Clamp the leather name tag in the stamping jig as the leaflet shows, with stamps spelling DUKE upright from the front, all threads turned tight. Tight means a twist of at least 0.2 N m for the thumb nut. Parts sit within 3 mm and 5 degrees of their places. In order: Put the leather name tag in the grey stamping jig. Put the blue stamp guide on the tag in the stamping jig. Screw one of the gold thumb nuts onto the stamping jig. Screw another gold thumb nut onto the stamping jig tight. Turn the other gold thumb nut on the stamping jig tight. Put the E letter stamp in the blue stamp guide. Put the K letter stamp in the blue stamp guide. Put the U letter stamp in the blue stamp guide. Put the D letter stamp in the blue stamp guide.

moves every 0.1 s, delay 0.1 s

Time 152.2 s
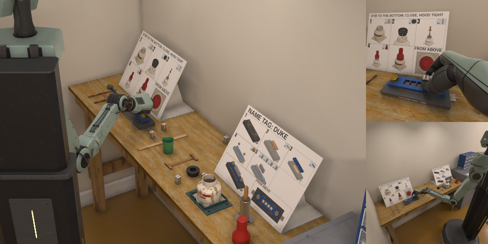C530 R455819827487579560589482543002t521543648i522574650m508554576r487551567e405797698

R497505500
R497505499
R498505498
R500506499
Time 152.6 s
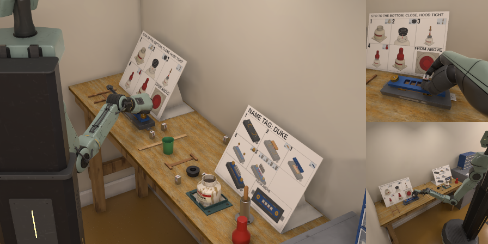C530 R455819827487578561589482543002t521543648i522575650m508554576r487551567e405797698

R501506499
R501507500
R500509501
R499511501
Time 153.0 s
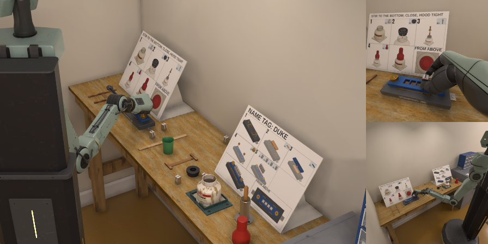C530 R455820827487578561589482543002t522543648i522574650m508554576r487551567e405797698

R499512500t498513496
R499512500
hold
hold
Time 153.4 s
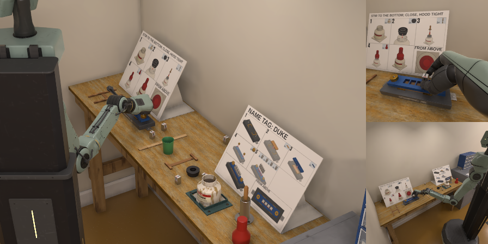C530 R455820827487578561589482543002t524544648i522575650m508554576r487551567e405797698

R499507500
R499501500t496511497
R499492500
R499483500
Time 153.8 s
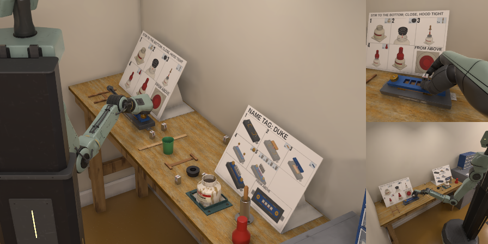C530 R455820827487578561589482543002t523544648i522575650m508554576r487551567e405797698

R499481500
R500486500t502514495
R500494500
hold
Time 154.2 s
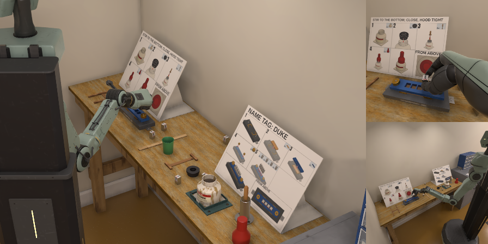C530 R455814827487579560589483543003t519542649i522574650m508554576r487551567e406797699

hold
hold
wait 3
R501506499500500501500
R501512499500500503500
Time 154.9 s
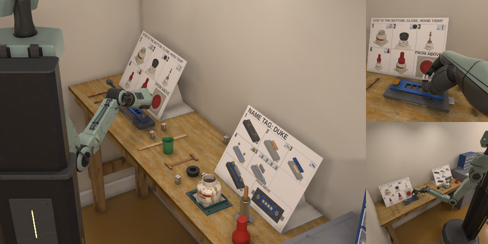C530 R455813827487579560589483543003t519542648i522574650m508554576r487551567e406797699

R500514499501501503500
R500513500501501502500t503515496
R501510500
R502504500
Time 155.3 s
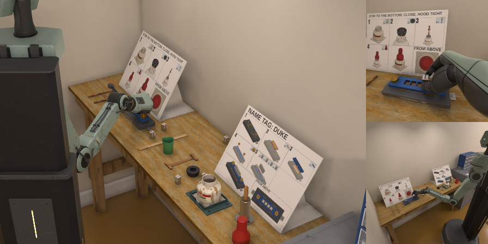C530 R455819826484578561590486542003t519542648i522574650m508554576r487551567e406797698

R501504501
R499504502
R497505501
R497505500
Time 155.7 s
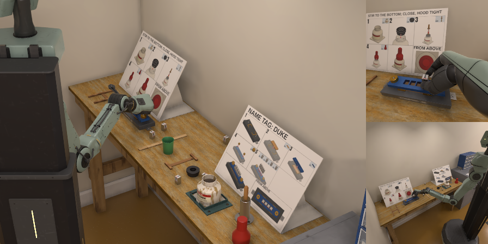C530 R455820827484578561590486542003t522543649i522574650m508554576r487551567e406797698

R498505499
R499506498t499512496
R500506498
R501506499
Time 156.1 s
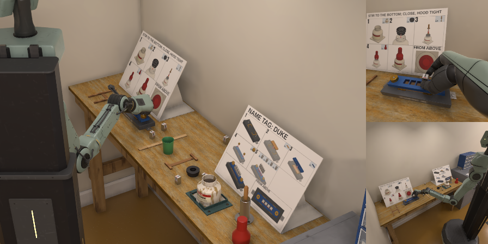C530 R455820826484577561590485542002t523544648i522575650m508554576r487551567e406797698

R501507500
R500509501
R499511501
R499514501
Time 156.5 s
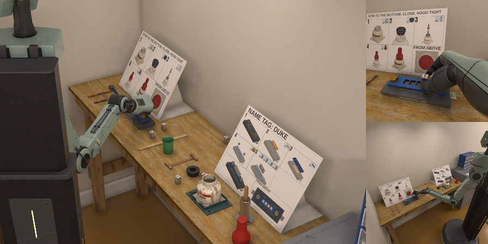C530 R455820826484577562590485542002t523543648i522575650m508554576r487551567e406797698

Rt496512496
hold
R498511500t496512496
hold
R498510500
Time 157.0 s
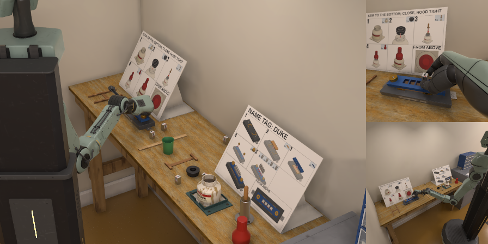C530 R455821826484577562590485542001t525545648i522576650m508554576r487551567e406797698

R498506500
R499501500
R499492500
R499483500
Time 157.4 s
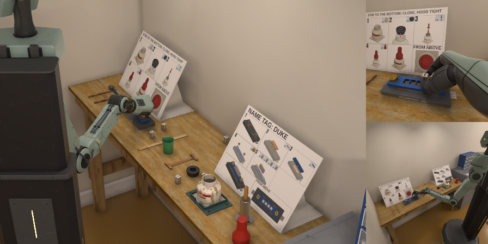C530 R455820826484578561590486542001t524545648i522576651m508554576r487551567e406797698

R499481500
R500486500t502514495
R500493500
hold
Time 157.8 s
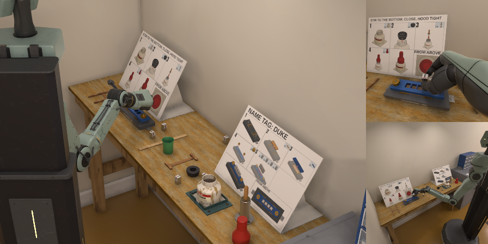C530 R455814826484578561590486542002t521544648i522575650m508554576r487551567e406797699

hold
hold
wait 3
R495499497500500501500t503514495i502484495
R488498494499500502500
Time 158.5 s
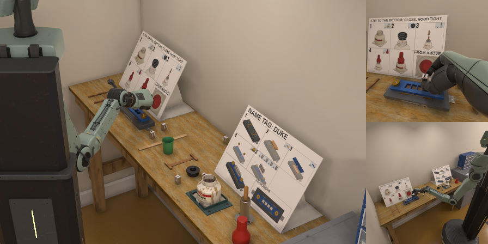C530 R454814826484578561590486542002t522544648i522575650m508554576r487551567e406797698

R477497488498499503500
R468497483498499504500
R463507481497499505500
R464517481497499506500
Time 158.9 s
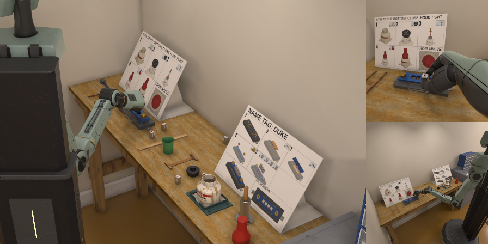C530 R443813820480579558590492543002t523544648i521575650m508554575r487551567e402799694

R472526485497499506500
R481529490497499505500
R488525495498499503500
R494518497499499502500
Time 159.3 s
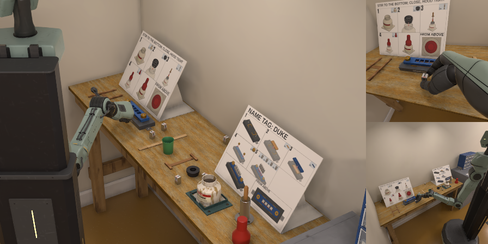C530 R431825814473579554590501544002t523544648i521575650m508554575r487551567e398801685

R498513498
R499511499
R500506500
hold
